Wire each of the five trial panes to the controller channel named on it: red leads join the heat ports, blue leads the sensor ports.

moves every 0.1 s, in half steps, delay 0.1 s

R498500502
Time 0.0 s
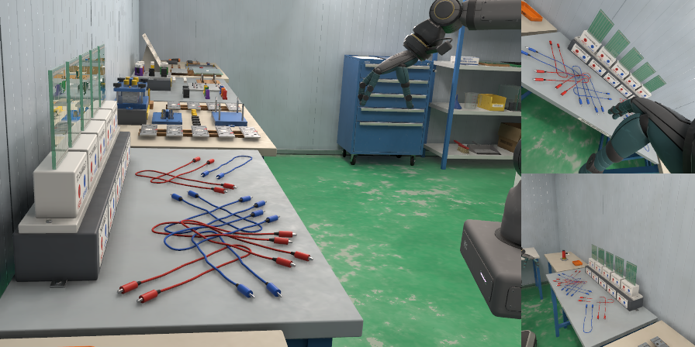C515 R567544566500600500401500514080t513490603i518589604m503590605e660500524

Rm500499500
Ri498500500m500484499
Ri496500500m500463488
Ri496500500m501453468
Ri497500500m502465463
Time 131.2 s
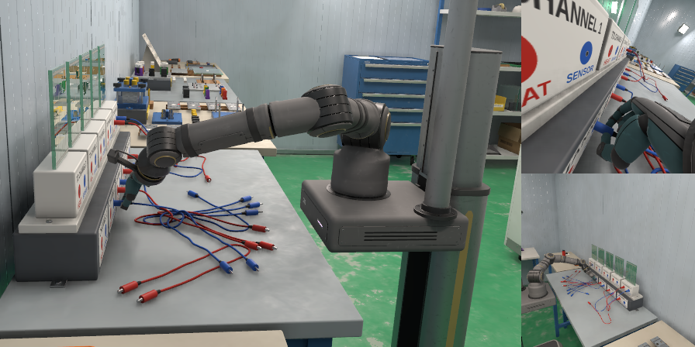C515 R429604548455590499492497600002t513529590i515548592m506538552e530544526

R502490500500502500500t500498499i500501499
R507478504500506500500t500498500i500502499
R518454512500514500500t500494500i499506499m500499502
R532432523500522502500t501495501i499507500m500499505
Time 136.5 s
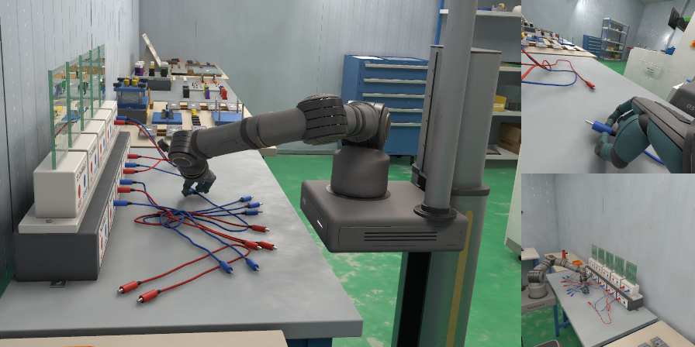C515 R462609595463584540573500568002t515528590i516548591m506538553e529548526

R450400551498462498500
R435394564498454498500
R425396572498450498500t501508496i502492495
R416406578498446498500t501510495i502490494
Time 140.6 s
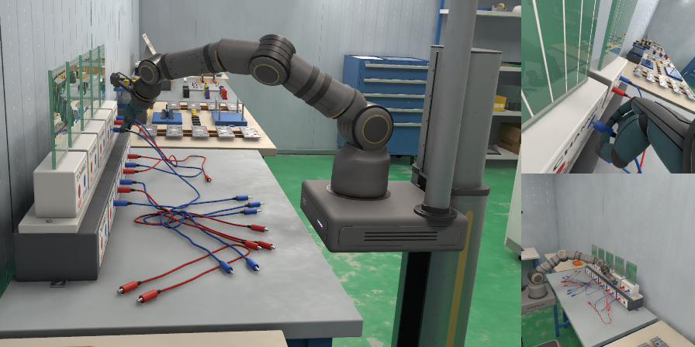C515 R411581626460589479487517598001t514529590i516547591m506538552e505525573

R487498495498498502500
R487500493538498506500
R488500491561500509500
hold
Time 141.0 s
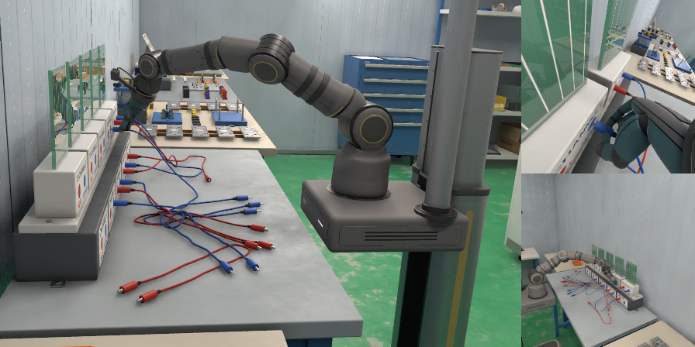C515 R411580626460589477486519597001t513529590i516547591m506538552e504525578

R487500493506498501500
R486500497464498494500
R486502497439498491500
R488500497
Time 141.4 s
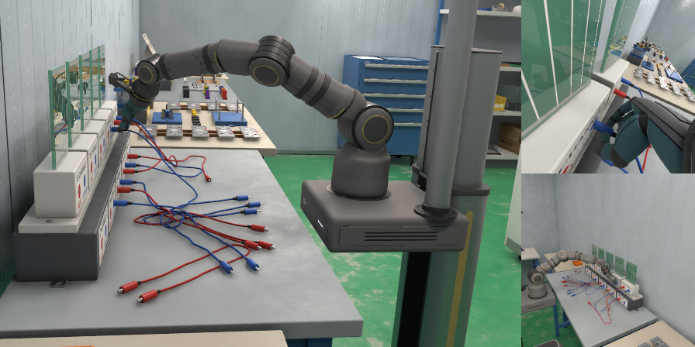C515 R410580625460589480486516598001t514529590i516547591m506538552e505526573

R489500495494498499500
R489500495536498506500
R487500493561498509500
R487500493559498509500
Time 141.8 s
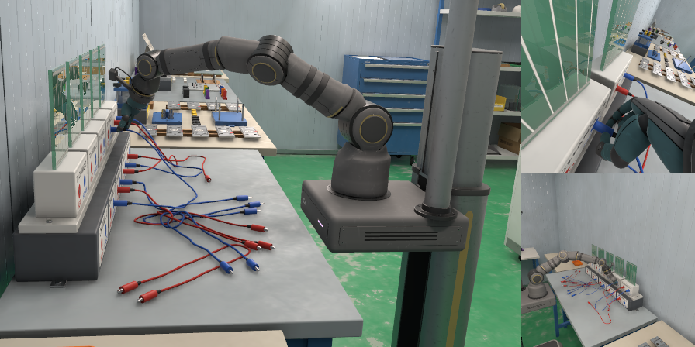C515 R410580625460590481486514598001t514529590i516547591m506538552e504526575

R489498494540498507500
R491500496
R497500497
R498500498
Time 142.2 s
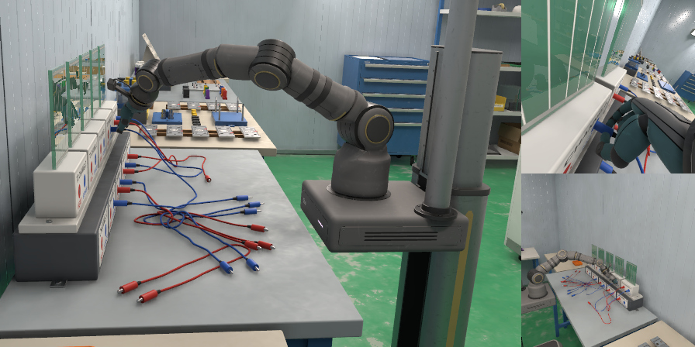C515 R409580626457590496486497599001t514529590i516547591m506538552e505527568

hold
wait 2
R497500497t504514492i503486491
R498500498502500500500t501505498i501495498
Rt500499500i500500501
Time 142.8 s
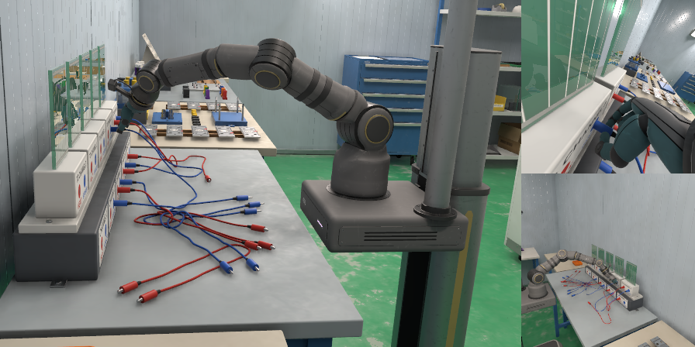C515 R410580626457590497486497599001t515529590i516547591m506538552e505527567

R498498500i500501500
R500492500500496498500t500498500i500501499
R505482503498490498500t500498500i500502499
R519464506495480497500t499494501i499506499m500500502e522456519
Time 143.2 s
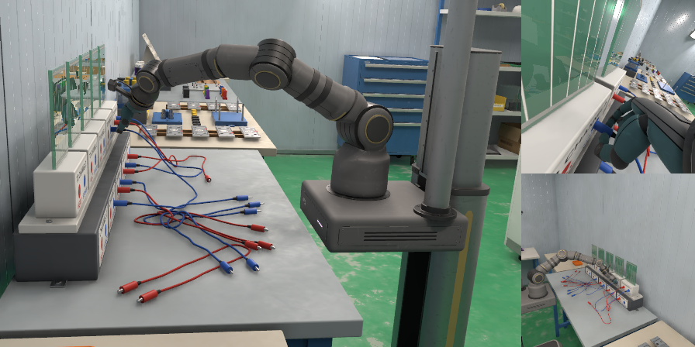C515 R410580625457590497485496599005t515526590i515550592m506538552e506526567

R534450514489468494500t499495500i499507499m500499505e539434539
R553442520482454488500t500498500i499505500
R568440527480444481500m500500505
R581448530478434477500m499500505
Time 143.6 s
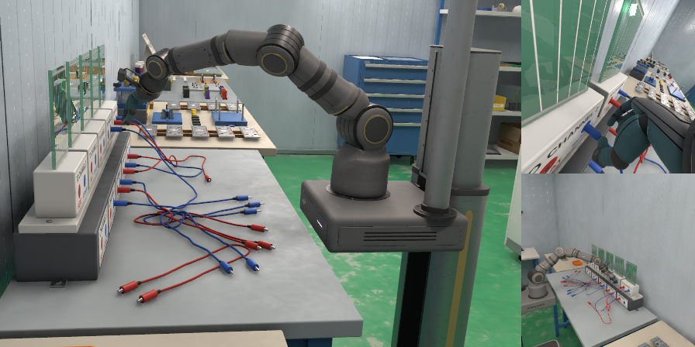C515 R414574627461591487471502596012t514522591i514556591m506537556e510518572

R589458532480426477500m499500505
R598480531486420481500
R601500532488418487500
R604524531491418494500
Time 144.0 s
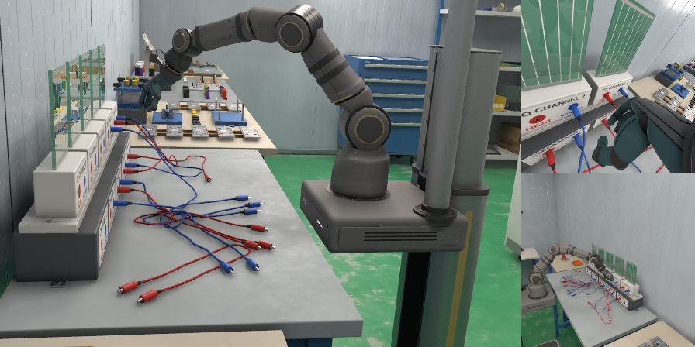C515 R429567631482592466438517577011t514522591i514557591m505537562e521507587

R602544530493420503500
R596562529492424510500
R591576526490428518500
R585588523487432522500
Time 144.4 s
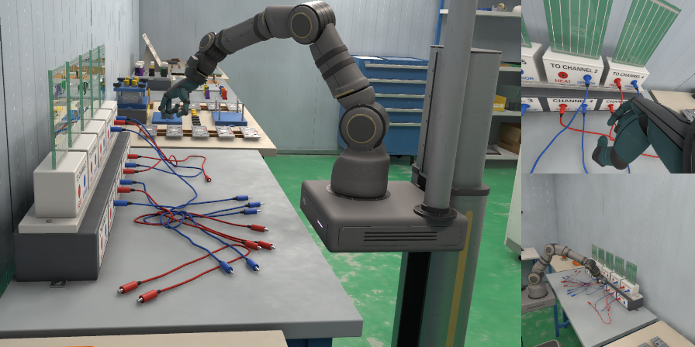C515 R446572636500591458411520542011t514522591i514557591m505537562e528505598

R577596521484434525500
R570600517482438525500
R561600513481444522500
R545590508484452517500
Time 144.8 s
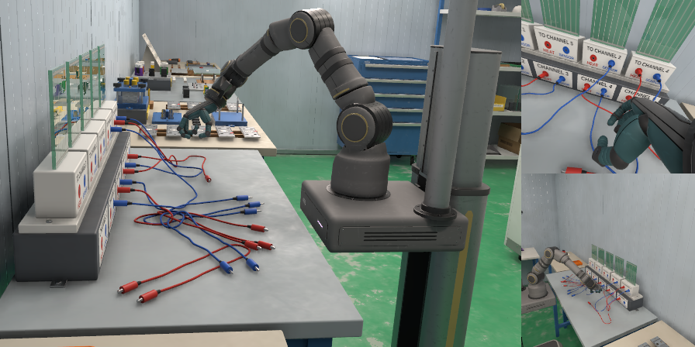C515 R461589639507587451400508501011t514522591i514557591m505537562e527512613

R532576503487462512500
R518552500492474507500e479544532
R511530498495484503500
R505514497
